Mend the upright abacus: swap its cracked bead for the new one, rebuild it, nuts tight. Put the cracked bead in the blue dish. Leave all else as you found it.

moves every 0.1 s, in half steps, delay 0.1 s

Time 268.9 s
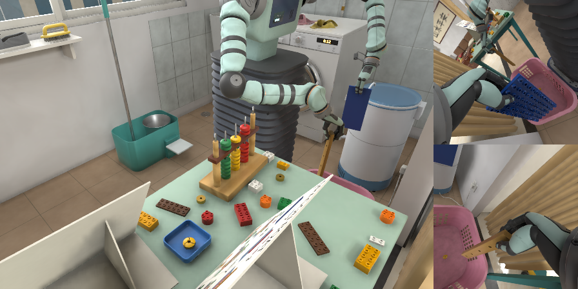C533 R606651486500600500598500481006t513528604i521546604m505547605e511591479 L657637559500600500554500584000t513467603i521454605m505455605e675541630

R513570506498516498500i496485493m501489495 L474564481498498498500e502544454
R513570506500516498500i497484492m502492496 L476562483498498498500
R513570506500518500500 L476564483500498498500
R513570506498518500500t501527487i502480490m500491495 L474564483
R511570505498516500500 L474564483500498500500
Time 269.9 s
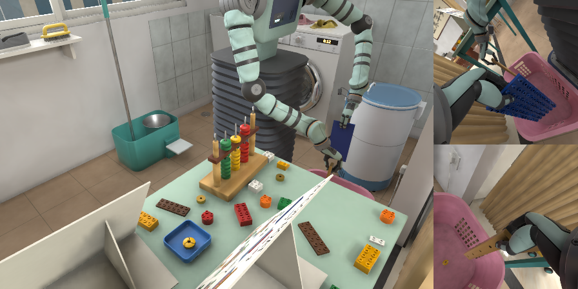C533 R614691488500600500588500452006t514528604i517547605m505546604e531606505 L644676548500600500552500586000t513467603i521454605m505455605e667574613

R500510502 L476564481498498498500
L476560483e444560483
R498496500 L479550487500498498500
L487530492
L494510497
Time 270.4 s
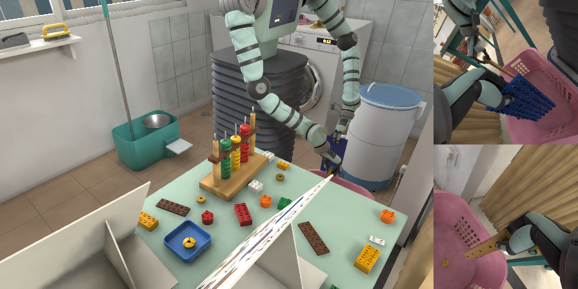C533 R614695489500600500587500451006t514528604i517547605m505546604e536606508 L638692543500600501550500586000t513467603i521454605m505455605e652591608

Lt503473486i497511495
Rt500527487i499483491 Lt502480491i497509497m499512493
Lt502482492i497508497
hold
Ri497487494m499488494 Li498509496m496514491
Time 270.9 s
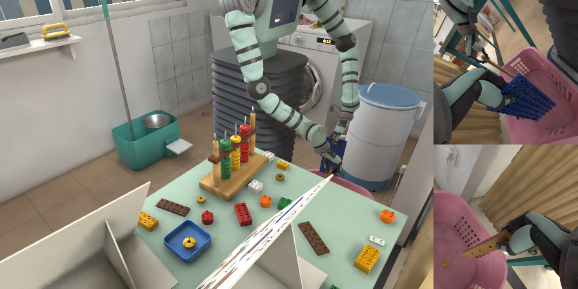C533 R615695489500600500587500451006t512528604i520546604m505548605e536606508 L638693543500600500550499587001t514468604i521454605m508455604e651592608

hold
hold
Rt503527488i499483492m502489495 L498496500t501480492i497507497m498512493
Ri500482491m503490496
Ri499484492m502490495 Lm499511494
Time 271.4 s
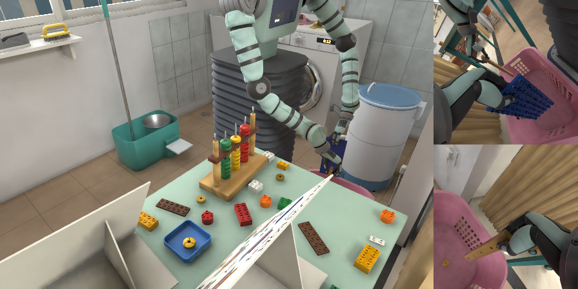C533 R615695489500600500587500451006t511528604i520546604m503548605e536606508 L638693543500600500550499587001t513469604i521454605m505455604e651592608

R498498500t504528487i497490495m500487492 Li498509496
R498508502e503512506 L498506502i498510496m500509495e491520511
R498522504e498532514 L498522502500500502500m502506497e486542518
R498536504t507528488i497491496m497485492e496550514 L498534502t502478489m502507496e492556519
R498544500500500502500e499554512 L500544502t501480491i498509497m500509495e492562515
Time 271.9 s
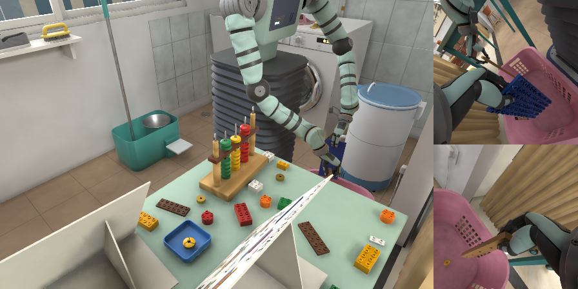C533 R614700489500600500587500451005t509528604i521544604m508548605e536612511 L637698543499600500550500586001t513468604i521454605m505455605e648600611

R498552500t507528487m496483491e506554513 L500554502t501481492m500511494e485566510
R498546502e501552510 L498546500t501480491i497510496m500512493e493558507
R498538502e493552507 L498536500t502478490m500513493e505548507
R498534500t507528487i496489495m499486493e493552507 L498534502t501481492i497507497m497514492e509546507
R498536502e495552507 L498536502i497508497m498513493e509546507
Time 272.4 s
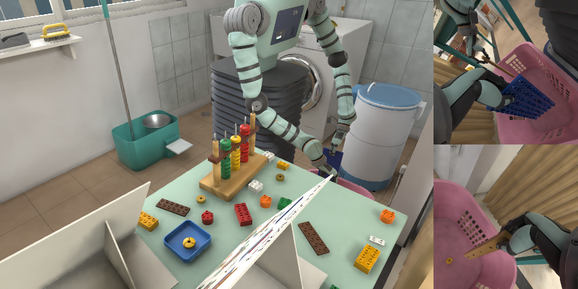C533 R614713490499600501587501451006t511528604i521546604m504547605e535624513 L637711544499600500550500586001t512468604i521454605m504455605e647613613

R500536500i497487494m500488494e495552505 L498536500i498509496m502508496e509546505
R500534500i498485492m499488493e493552505 L500534500m500510494e513546506
R500534502e493554507 L500534500m498512492e513546506
R498534500i496488494m498487492e495554509 L500532500i497507497e515546506
R500532498i495490495m497486491e497554512 L500532500t501480491m500511494e515546506
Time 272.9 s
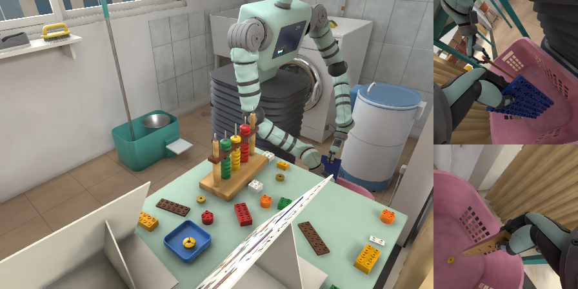C533 R614724490499600501587501451006t513528604i522545604m507547605e533639515 L637722544499600500550500587001t513469604i522455605m503455604e650626615

R502530498m499487493e496554514 L500530498m502506497e517544506
R502522498i497486494m503494498e492554515 L500522498i498509496m501508496e521542511
R500506496498502498500i497485493m502494498e494538515 L502508496m497513492e517528508
R500496498t502528486m501491495e501512510 L500498498498500498500t501481492m498513493e508508501
Rt502528487i496486493m500488493e506498503 L498494500e500498496
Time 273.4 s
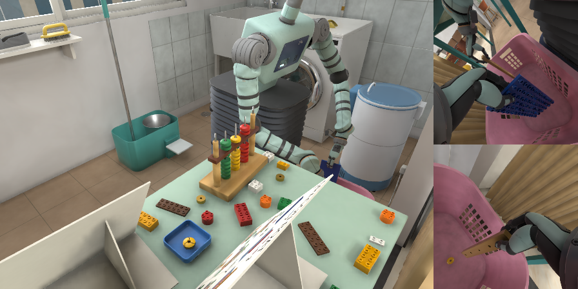C533 R614730489500600500587500450006t514529604i518548605m505547605e531653519 L638728543500600500550500587001t513468604i521454605m506455604e655637618

Rt502527487i500481490 Li498508497m498512493
hold
Rt501527487i498483492m498488493 L498498500t501480491i498507497m497513492
R500504502i497487494m497487493 L498502502
R498516504e496518479 L496516503502500500500e504518497
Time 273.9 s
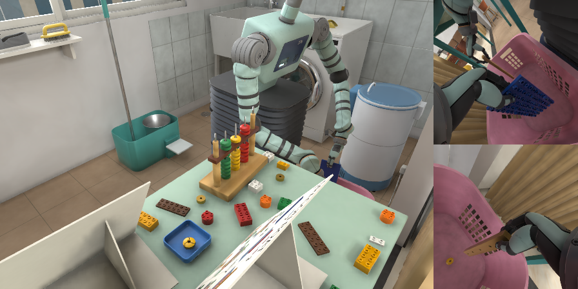C533 R614730489500600500587500450006t513528604i521545604m508547604e531652520 L638728543500600500550500587001t513468604i522455605m506455604e655637618

R494534503502500502500i496489495m496486492e488540466 L494532503502500502500i497507498m500510495e512538497
R494550503e490554469 L496546502502500502500e516550498
R498554502t504528487e494554465 L498554502e517552494
R500548502i498486494m499488494e494552465 L498548504i498508496m497513492e517550496
R498536500e490552469 L498536502e518546502
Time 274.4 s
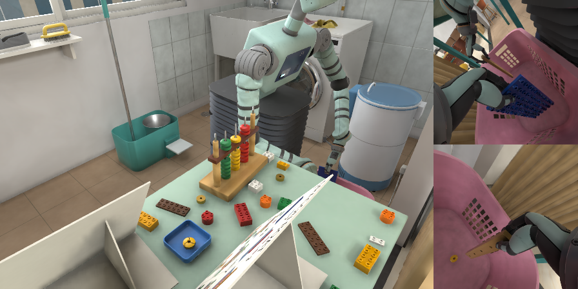C533 R614742490499600501587501450006t513528604i519547604m505547604e529663513 L637740544499600501550499587001t513468604i521455606m508455605e658647617

R498532498e490550469 L500532500e518546502
R500534500i495492496m497486492e493552477 L500532498e518546500
R502534500i495494497m496484491e495554489 L500532498i497507497m498512493e520546500
R502524496t506528486i495492496e493554493 L502526498e522544505
R505506495498500498500t506528487i496488495e491542495 L504508497498500498500e519532506
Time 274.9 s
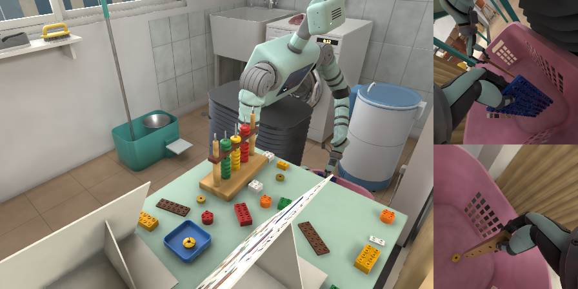C533 R614753489499600501587501450006t513528604i521547605m507547605e526680506 L637751544499600501550499587001t513468604i521454605m505455604e664663618

R502494496e496518498 L502496496i498508497m500510494e514510502
Ri497486493m497486492 Li498509497m500509495e505498495
R498498502t502528487i497484492 Lm499511494
Li498508497m497513493
Ri496487494
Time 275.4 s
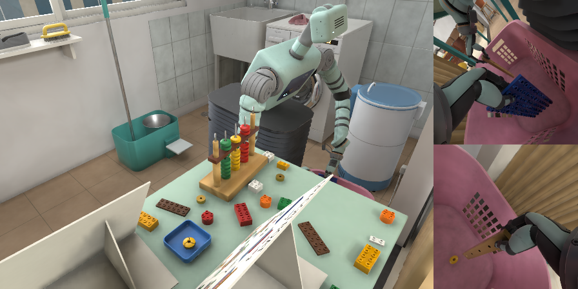C533 R614752489500600500587500450006t515528604i522546604m507546604e525682506 L638751543500600500550500587001t513468604i521455605m507455604e665664619

R500504500500502500500t503529486i495491496m497487492 L498500500500498500500
R502510500500506500500e510502499 L496504500500494500500
R504516498500512498500i497487494m498488493e518504498 L494510497500488500500m498511494
R506522497500518498500i497485493m501492496e524504501 L495516495500484500500
R506526497500520500500e530502502 L493520495500482500500t502478491m500510495
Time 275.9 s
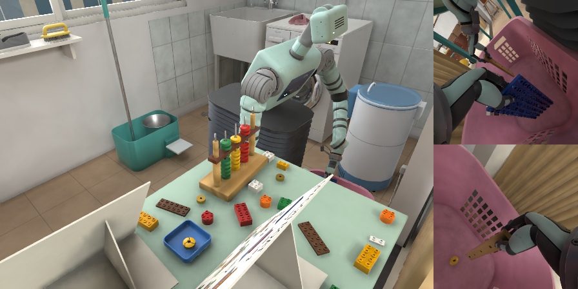C533 R615756488501600500583500444006t515528604i521547605m503545604e527683506 L637753542500600500544500590001t512469604i521455605m502456604e663666620

R506528497500520500500t502528487i496487494e534502506 L492520497498480498500t503475488i497510496m504506497
R509526495500520500500m499488494 L494520497498480498500t503476489i497509496m503506497
R506526497500522500500 L493520495500480500500t503476488i497510496m501510494
R508526497500522500500 L493520495500480500500t503474486i497512494m499516490
R508526497500520500500i496486494m501491495 L493520495500480498500t504473486i496514494
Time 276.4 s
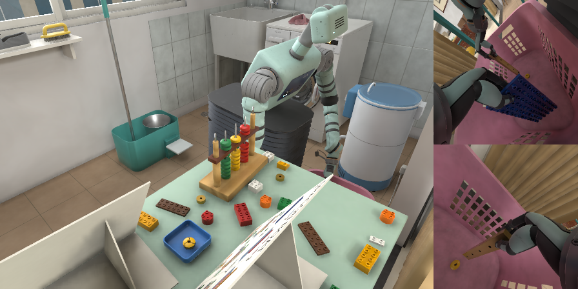C533 R618765487500600500568500427006t514528604i521547605m503546605e538684511 L636760541499600500525500597000t512467604i521454605m504454605e648673622

R504522498500516500500 L493520495500482498500i496513494m500515491
R504514498500512500500 L493518495500482498500i496512495m499517490
R502508500500508500500 L494514497500484498500i497513494m498517489
Rt501527487i496486493m500489494 L496510500500488500500
L496504500t503475487i496510496m499515491
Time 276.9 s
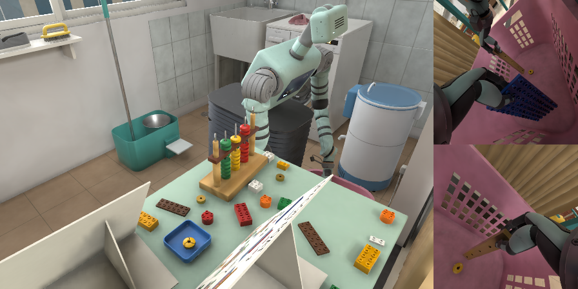C533 R619769487500600500561500420006t514529604i521547605m504547605e544683513 L634765540499600500509500600000t513468604i523455605m505454605e637678621

R500496500 L498500500500498498500t501482492i497505498m499512494
Li497506498
Ri496485493m502490495 Li497508497
Lm500511494
hold
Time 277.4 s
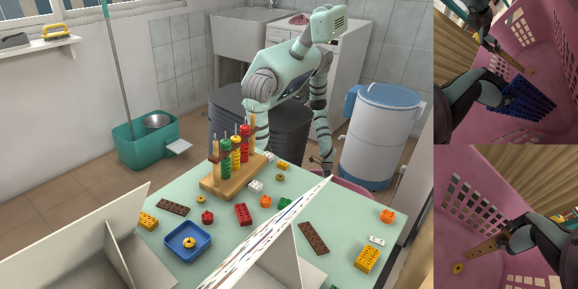C533 R619769487500600500561500420006t513529604i519547605m504547605e544683513 L634766540500600500508500600001t513468604i521454606m505454605e635678621

Ri498483492m500488494 Li498510496m499512493
R498502500 Lm497514492
R496512498
R496518498i499482491m497487493 Lt501481492i497507497
R494520499 Li497506497m498512493
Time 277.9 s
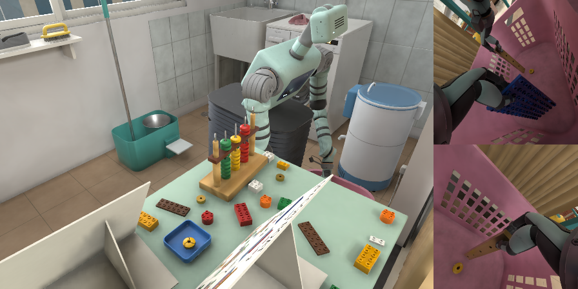C533 R619772486500600500561500421006t513528604i518547604m507547605e545683512 L634766540500600500508500600001t513469604i521455605m505455605e635678621

R492516503i499484492
R491506509i497488494 Li498508497
R488500515 Lm496513492
R488498517i498486493
R488496515i497487494
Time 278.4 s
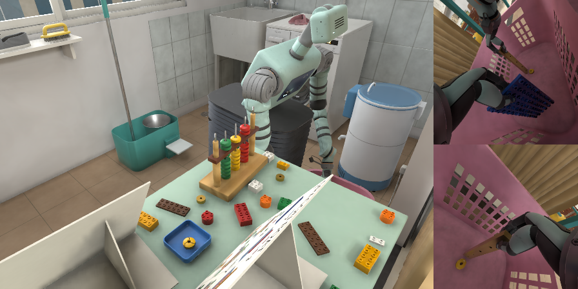C533 R616775488500600500561500420006t512528604i520546604m506547605e546683512 L634766540500600500508500600001t514469604i521455605m507456604e635678621

R488496515
R488498515t504528487i498486493 Lt501480491i498507497m497512493
R488498515e490502499
R488496515e489502495
R488496515i500482491m498488493e490500497
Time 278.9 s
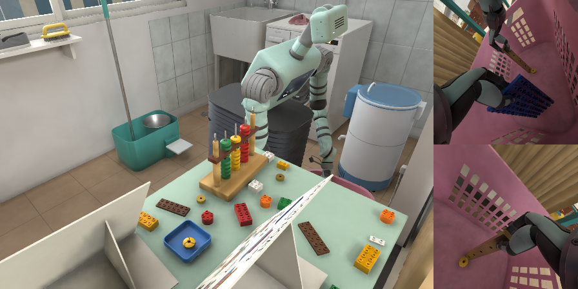C533 R613775493500600500561500421006t512528604i515546604m506546604e541683514 L634766540500600500508500600001t514469604i522455605m507456604e635678621

R488498515e492500497
R486498514i500483492m500490495e490500497
R488496515i498487494m503494497e490502499
R490496513i497489495m503493497e492500497
Rm501489494e499500494
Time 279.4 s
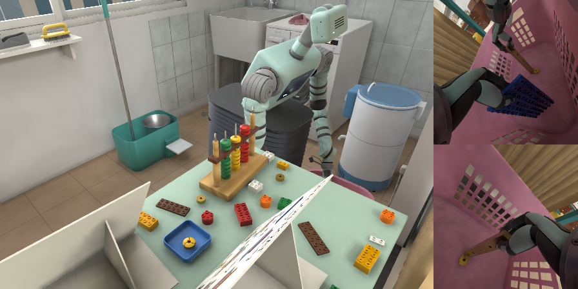C533 R610775497500600500561500420006t512528604i522545604m505548605e538684514 L634766540500600500508500600001t514469604i522455605m507456604e635678621

R502494496i496491496m500487493
R505494493i497488494m499486492
Rm497485491
hold
Rt504528487i496491496m496484490
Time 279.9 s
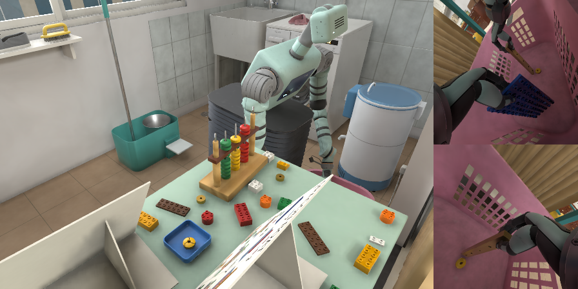C533 R611774496500600500561500420006t512528604i522545604m508548605e538683513 L634766540500600500508500600001t514469604i522455605m507456604e635678621

hold
hold
Rt505528487i496488495m500488494
Ri496487494m501490495
hold
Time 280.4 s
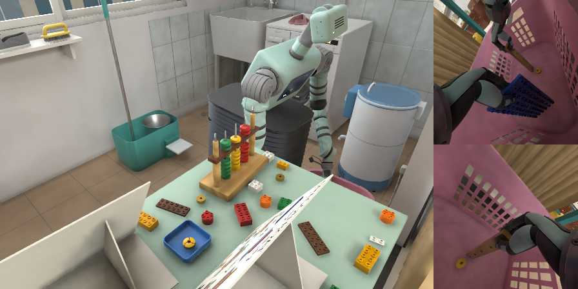C533 R611774496500600500561500420006t514528604i520547605m505547604e538683513 L634766540500600500508500600001t514469604i522455605m507456604e635678621

R502496500t503528487i497485493m499487494
hold
Ri499483491m498487493
hold
hold
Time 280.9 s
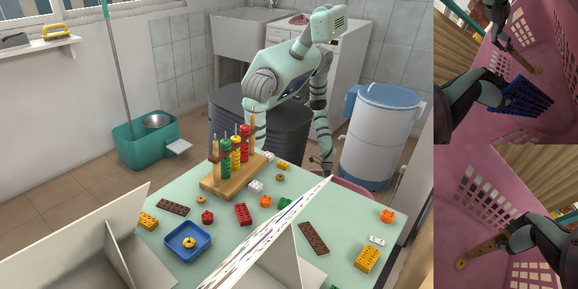C533 R611774496500600500561500420006t514528604i517546604m507546604e539683513 L634766540500600500508500600001t514469604i522455605m507456604e635678621

R500488498i499485492m497487492
R500478496
R500474496t502528486m498488493
R502476496i500483492m501493497
R500484498i500482491m502495498
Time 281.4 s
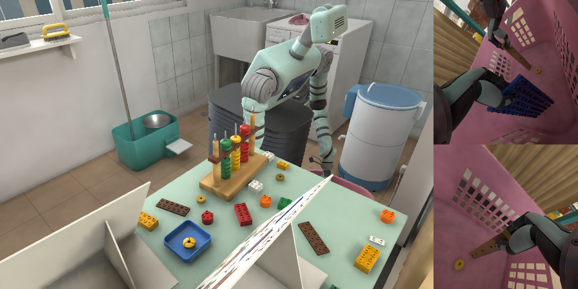C533 R611770495500600501561500421005t514528604i516547604m503544603e536683514 L634766540500600500508500600001t514469604i522455605m507456604e635678621

Rt501528487i500483492
Rt501528487i498486494m499489494
Rt502527487i497488494m499486492
hold
R498498498t504527487i497488495m502490495 L496496498 B500501500
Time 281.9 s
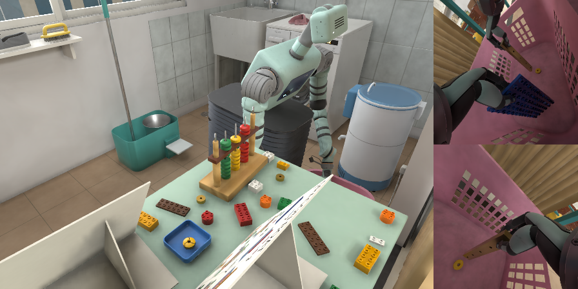C533 R611769495500600500561500421006t512528604i519547604m500546604e535683514 L634766540500600500508500600001t514469604i522455605m507456604e635678621

R495498493i498485493m504494497 L493496493 B500504500
R491496491 L491496491 B500507500
R487496488i497487494m501488494 L489498489 B499509500
R486496484t503526488i496489495m500485493 L486498484 B499510500
R484496482 L484496482 B500512500
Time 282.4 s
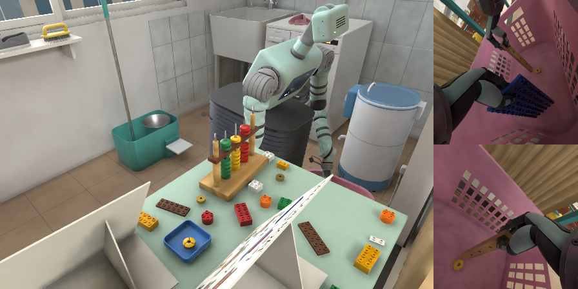C533 R611769495500600500561500420006t511529604i522546604m504549605e535683515 L634766539500600500509500600001t514469604i522455605m507456604e635679622

R482498482 L482496480 B500513500
R482498482t504526488i496487495m500486493 L481496477 B499514500
R480496479 L480496479 B499515501
R481496477i497486493m501487493 L480496479 B499515501
R482498480i498484492m502489494 L480496479t502479491i497506498 B499514500
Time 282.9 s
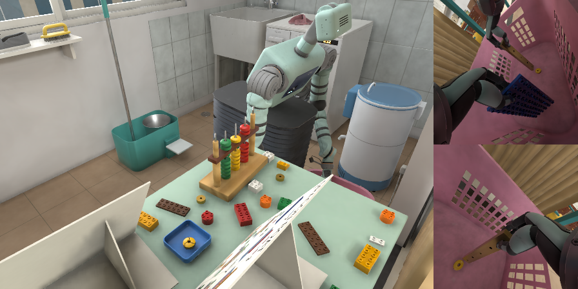C533 R612769495500600500561500421006t512529604i519547605m503547605e536683518 L634766539500600500508500600001t514469604i522455605m507456604e636681623

R482498482 L484496482 B499513500
R484496484i496488494m499486492e490498483 L484496484 B500511500
R488496486t505527487i495492496 L487496488i498508497 B500509500
R491498489 L489496491 B499507500
R493496493i497487494m500487493 L493496493 B499505500
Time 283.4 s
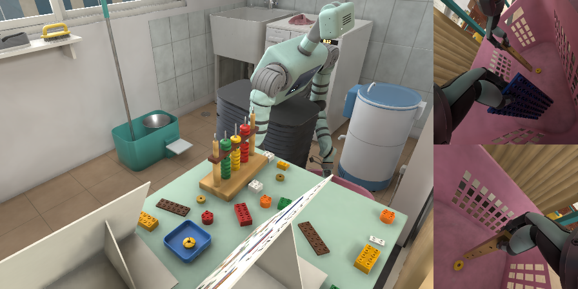C533 R612770495500600501561500421006t512529604i521547604m504548605e537683519 L634766540500600500508500600001t515469604i521454606m507456604e636682624

hold
hold
R500498500500492500500i495489495
R500496500500484500500
R498496502500476498500
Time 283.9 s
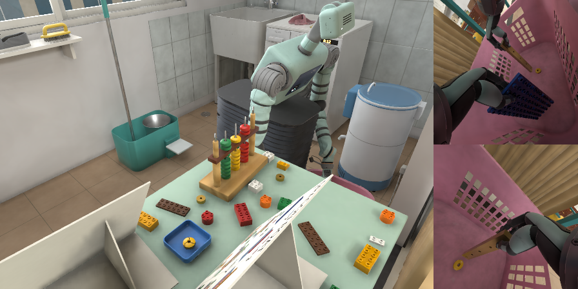C533 R612769495500600500565500424006t512529604i522547604m503548605e536682517 L634766540500600500508500600001t515469604i521454606m507456604e636682624

R498498500498470498500i495487494
R500498500498468498500
R500498502500468498500i496485493
R500498502500468498500i498483492m501489494 Lt500479491
R500498500500468498500
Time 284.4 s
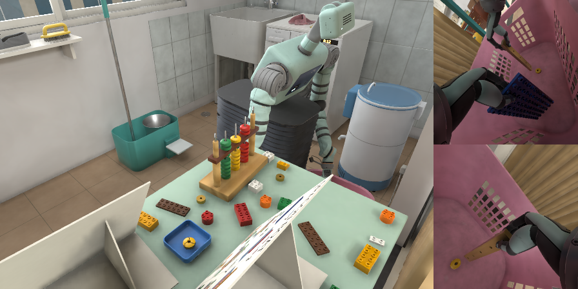C533 R612770495502600500583498445006t513529604i517548605m503546604e533680509 L634766540500600500508500600001t515469604i521454606m507456604e636682624

R498498500500468498500i500481491m501491495
R500496502500468498500
R500496502500468498500t501527488
R498498500500468500500i498484492
R498498500500468500500
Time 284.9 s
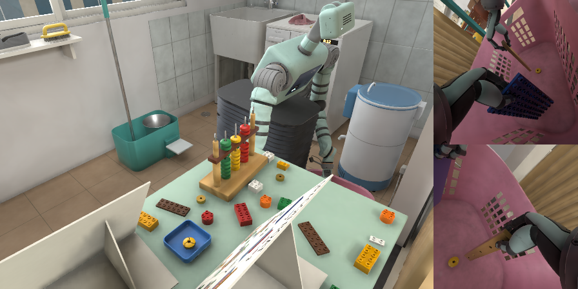C533 R612770495504600500596496473006t513528604i520547605m503547604e534677498 L634766540500600500508500600001t515469604i521454606m507456604e636682624

R500498500500468498500
R500498500500468498500i502481490
R500496500500468498500
R500496500498468498500 Lt499480491m497511493
R500498500498468500500t502528487i499484493
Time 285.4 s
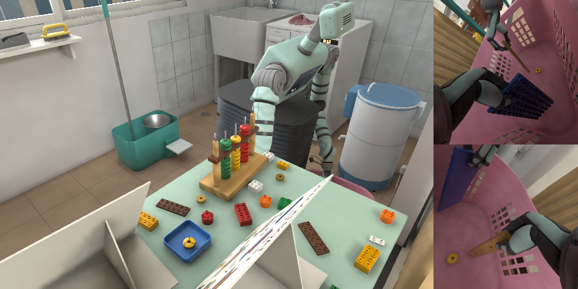C533 R612770496506600500600494507006t512528604i519546604m503546604e539672486 L634766540500600500508500600001t514469604i521454606m506456604e636682624

R498498500500468500500
R498496500500468498500 Lm500508496
R500496502500468498500t504528487i500483491 Lm501507496
R500498500500468500500
R500498500500468500500 Lm499510494
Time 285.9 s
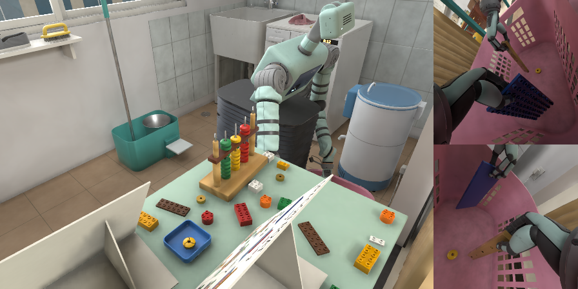C533 R611770496507600501594493534006t511528604i519546604m503547604e545669480 L634766540500600500508500600001t513468604i521454606m505455605e636682624

R498496500500468500500i497489495m501489495
R498496502498468500500i496491496
R500498502498468500500 Lt501481492i497509496m502507497
R500498502500468498500i496489495m501487494
R500496500500470498500
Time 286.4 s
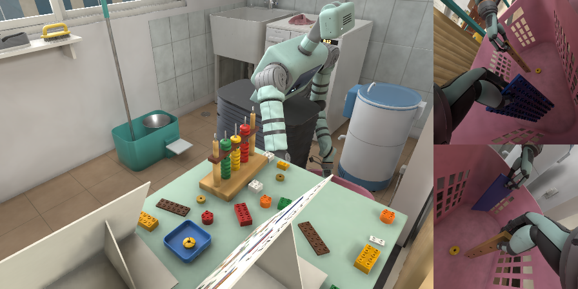C533 R611771496507600502578493562006t510528604i520546604m504548605e554666477 L634766540500600500508500600001t512468604i520454606m503455605e636682624

R500496500500476500500t506527487i497487494m500486493 Lm500510494
R500496500500484500500i498486493m498485491 Li498509496m499512493
hold
Ri497488494m497485491 Lm501509495
R500496502t507529487i495491496m502489495 Lm504504498
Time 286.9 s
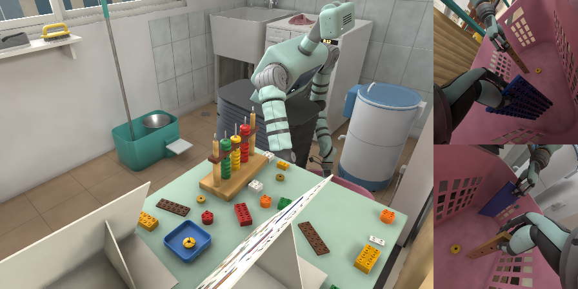C533 R611771496508600503568492573006t510527604i523544604m502547604e559665477 L634766540500600500508500600001t511469604i520455605m501455604e636682624

hold
Ri495490495m500488493 Lm501510495
Rt506528487i495487494m501487493 Lt502481492m499514493
R494498497500498500500t506527487i496485492
R483502488500496500500i498484492m497486492 Lm498515492
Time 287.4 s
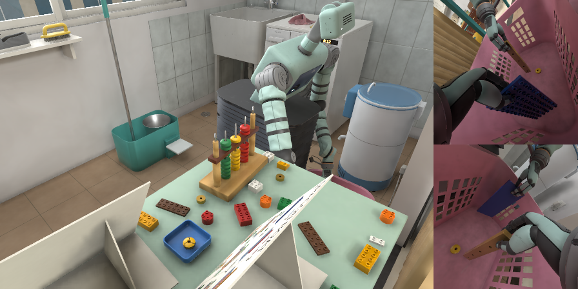C533 R611771496508600503568492573006t513529604i518547605m507547605e559665477 L634766540500600500508500600001t512468604i520455605m507454605e636682624

R478502483500496498500
R476502481500496498500
R474504483502496498500 Lt502479491m500510494
R472506484502496498500 Li498509497m501509495
R473504489
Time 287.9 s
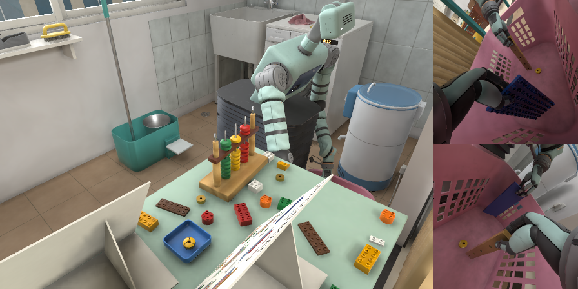C533 R604773490509599505564490576006t514528604i517547604m507546604e556667478 L634766540500600500508500600001t511468604i520455605m503455605e636682624

R474502497502498500500
R475502505504498500500t502528487i500484492 Lm500511494
R479502510
R482500514502500502500
R484500516504500502500 Lt503480491m501510495
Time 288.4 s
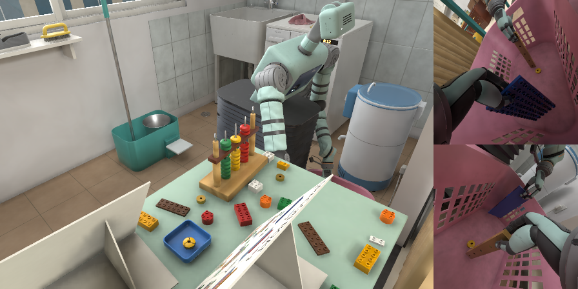C533 R598775492508599508563489577006t514528604i517547604m507546604e553668479 L634766540500600500508500600001t511468604i520455606m502455605e636682624

R488500515
hold
R498494502t501528487
hold
hold
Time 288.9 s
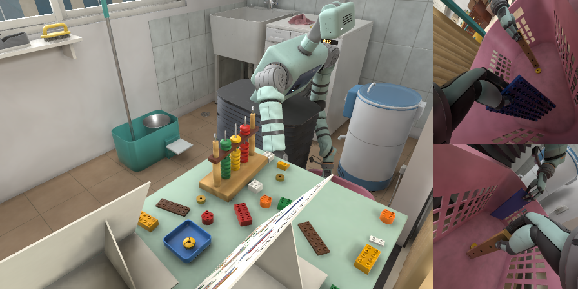C533 R596775493508599509563488576006t514528604i517547604m507546604e552668479 L634766540500600500508500600001t511468604i520455606m502455605e636682624

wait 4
R502496502
hold
hold
hold
R503498506t501528486i499485493m497486492
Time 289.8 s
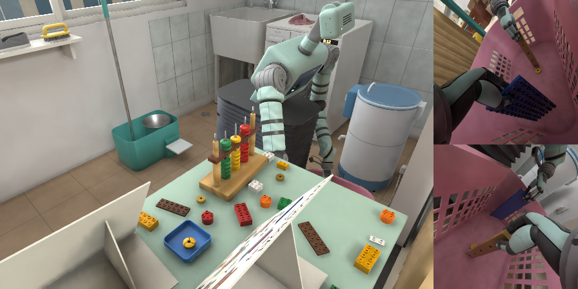C533 R596775494508599509563488576006t514528604i517547604m507546604e552668479 L634766540500600500508500600001t511468604i520455606m502455605e636682624

R507500511
R508498513m498487493
R510496515500500500500m499490494
R510496515t501528487m501492496
R510496515m503495498
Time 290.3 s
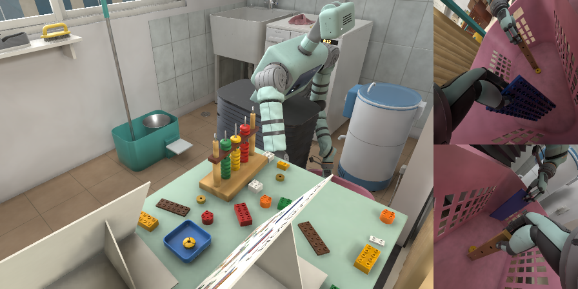C533 R599776497508599509563488576006t512528604i517547604m502546604e554669481 L634766540500600500508500600001t511468604i520455606m502455605e636682624

R510496515m501492496
R510496515m500488493
R510496515t504526488m499485492
R510496515
R510496515t505527488i499486494m497483491
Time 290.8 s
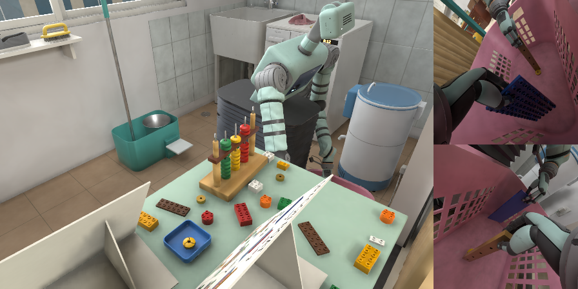C533 R602776501508599509563488577006t509529604i518546604m508548605e555669482 L634766540500600500508500600001t511468604i520455606m502455605e636682624

R510496515t506527487i499488494m496482489
R510496515t507528487m497483490
R510496513t507528487i500486493m499486492
Rm500489494
R502496504i500484493m501491496
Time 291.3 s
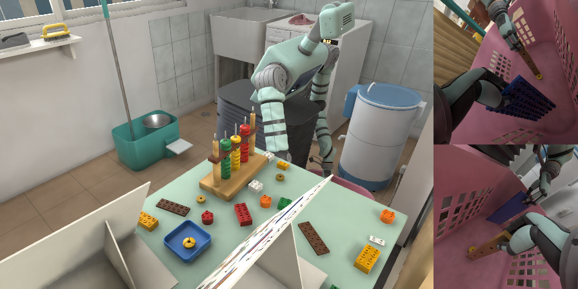C533 R605776504508599509563488577006t511528604i515547604m503546604e557670482 L634766540500600500508500600001t511468604i520455606m502455605e636682624

Ri502482491m502493497
Ri500484492
Ri497493496m500488493
Ri498493497m499486492
hold
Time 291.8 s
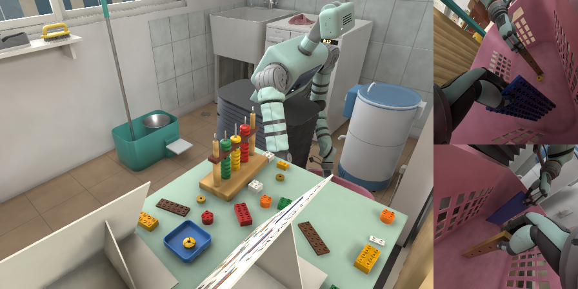C533 R605776505508599509563488577006t511528604i521546604m504548605e557670483 L634766540500600500508500600001t511468604i520455606m502455605e636682624

R503496504i497488495m502491495 L496498498498506500500
R507496511m504494497 L493502495498512502500
R508496513 L491504495498518502500
R508496513t503526488i497486494m502488494 L487504492496522502500t504477490i498511495m502512493
R508494513t503525488m500485492 L485504490494524503500t505475488i497512494m502513492
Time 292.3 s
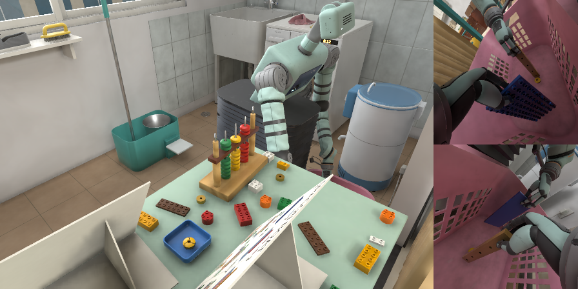C533 R606776507508599509563488576006t512530604i520548605m504549605e558670483 L632767538500600498519502598001t511468604i520455606m502455605e643682621

R510494513i498485493m499484491 L487506492496524503500t505472485i496513494m502514491
R510496515 L487506492496524502500t505471485i496511495m502513492
R508496515t504525488i497486494m500486493 L487504490496526502500i496512495m501514492
R508496513t504526488i495492497m497483490 L487504490496526503500m499517490
R509496511 L485504490496524503500t504472486m498519488
